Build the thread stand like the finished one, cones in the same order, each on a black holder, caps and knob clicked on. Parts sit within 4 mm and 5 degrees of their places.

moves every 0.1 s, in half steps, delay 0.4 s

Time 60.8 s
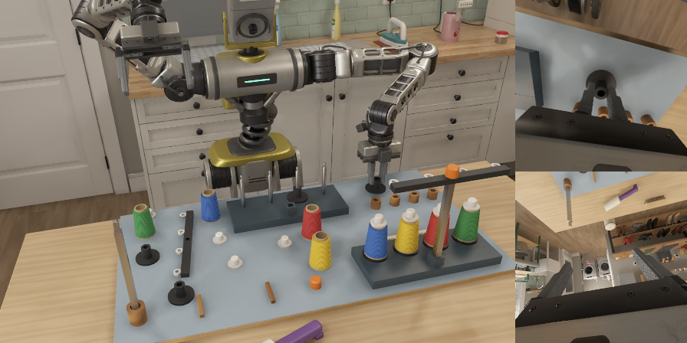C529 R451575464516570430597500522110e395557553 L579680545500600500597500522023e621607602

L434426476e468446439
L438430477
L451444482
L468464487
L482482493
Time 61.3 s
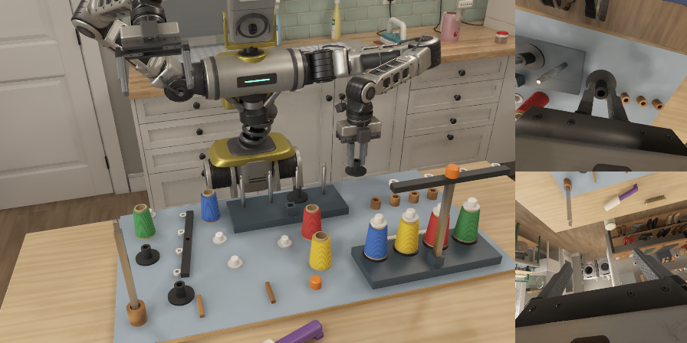C529 R451575464516570430598500522110e395557553 L561660539501600500597500522023e616597585

L493494499
hold
hold
hold
hold
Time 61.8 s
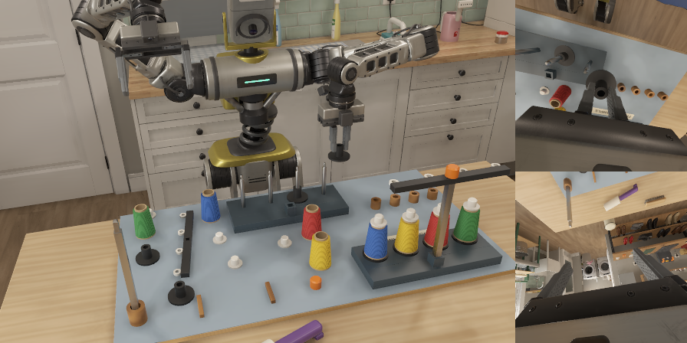C529 R451575464516570430597500522110e395558553 L550647534500600500597500523023e609588575

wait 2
L480502500
L460504503
L460506503
L472510503
L482514501
L490518501
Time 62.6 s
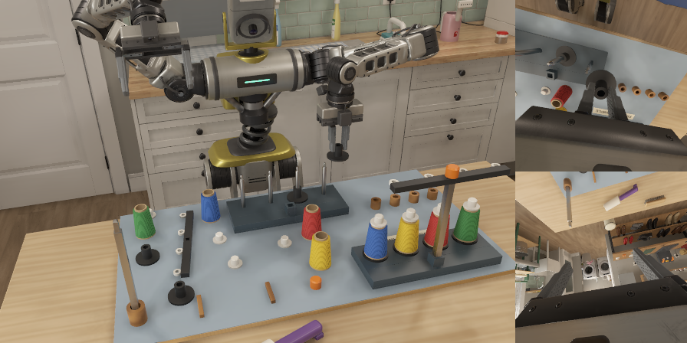C529 R451575464516570430597500522110e395558553 L548647534500600500597500522023e608587574

L496522501
L499528501
L500538500e497508492
L500548500
L500562500
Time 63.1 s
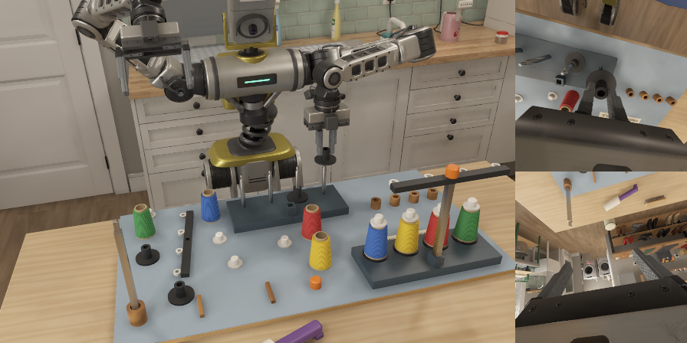C529 R451575464516570430597500522110e395558553 L541650535500600500597500522023e605587568

L500574500
L500570500
L500558500
L500542500
L500528500
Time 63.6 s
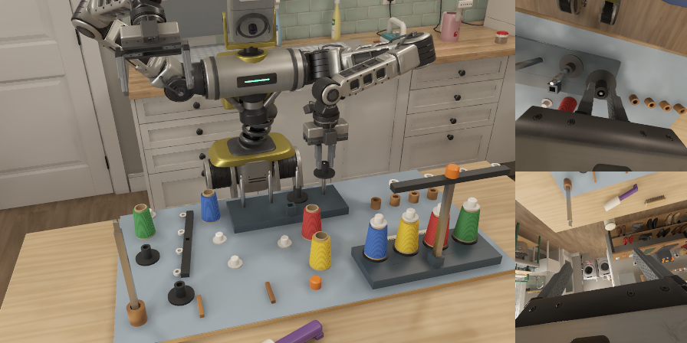C529 R451575464516570430597500522110e395557553 L540662535500600500597500522023e604591565

L500514500
hold
hold
hold
L501502501500500500515
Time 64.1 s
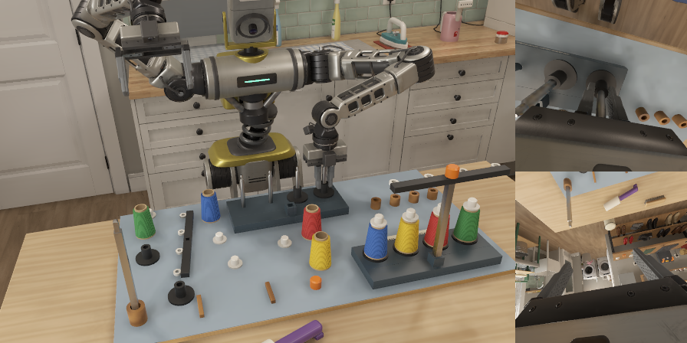C529 R451575464516570430597500522110e395557553 L541677535500600500597500522023e604599561

hold
hold
hold
hold
hold
L500482497e496484501
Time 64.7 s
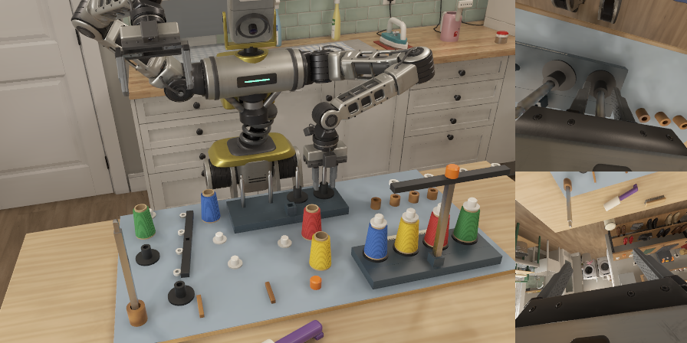C529 R451575464516570430597500522110e395558553 L541677535500600500597500522038e604599561

L504466487
L517464460
L528470429
L524472408
L512474401
L479474405
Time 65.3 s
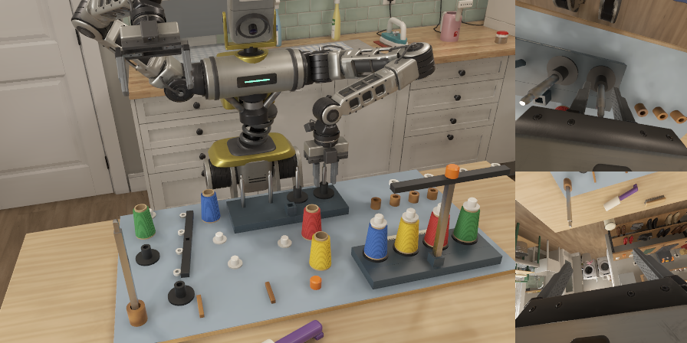C529 R451575464516570430597500522110e395558553 L541672533500600500598500522038e604596562

L451474414e435490440
L434478428e424486440
L432480443
L448486462
L468492479
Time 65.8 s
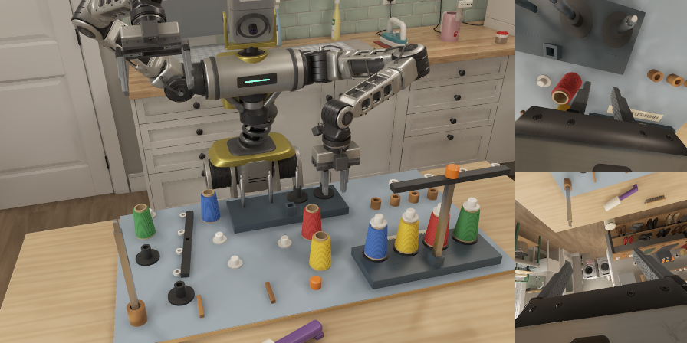C529 R451575464516570430598500522110e395558553 L542665508500600500597500522038e598595556

L484496490
hold
hold
hold
hold
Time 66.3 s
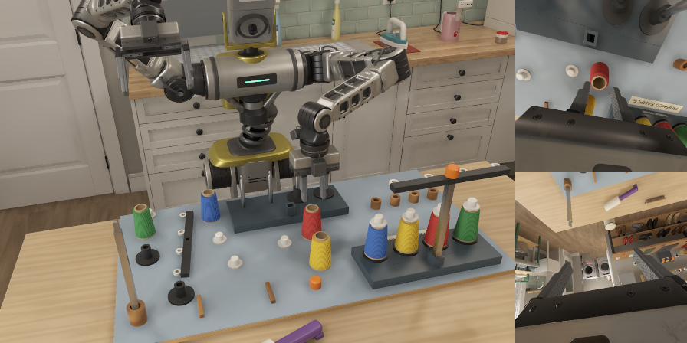C529 R451575464516570430597500522110e395558553 L529661496500600500597500522038e582593544

L500522500500500500532
L500546500
L499560499
L499562499
L500550500
L500532500
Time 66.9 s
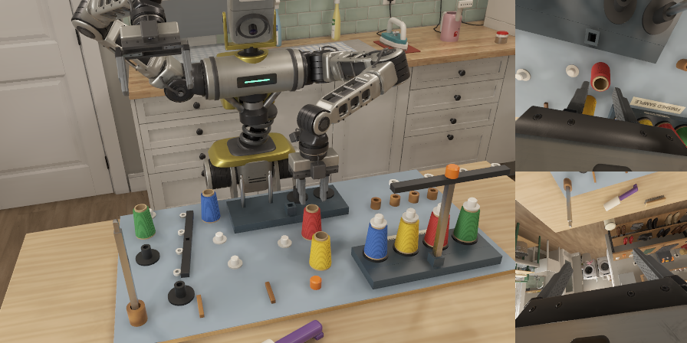C529 R451575464516570430597500522110e395558553 L529664496500600500597500522059e582594544

L500516500
hold
hold
hold
L500500500500500500472
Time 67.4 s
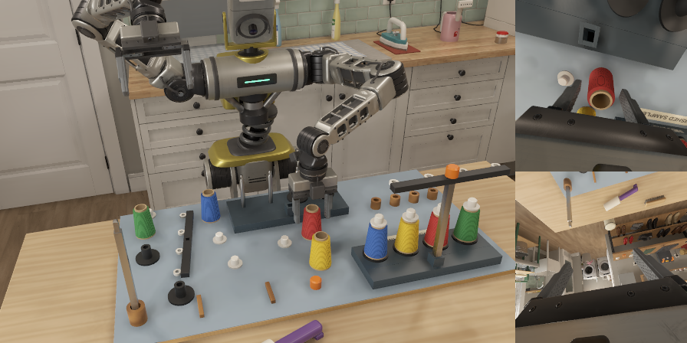C529 R451575464516570430597500522110e395558553 L528677496500600500597500522070e581602542

hold
hold
hold
L500490500
L499470501501500501496
L497446511
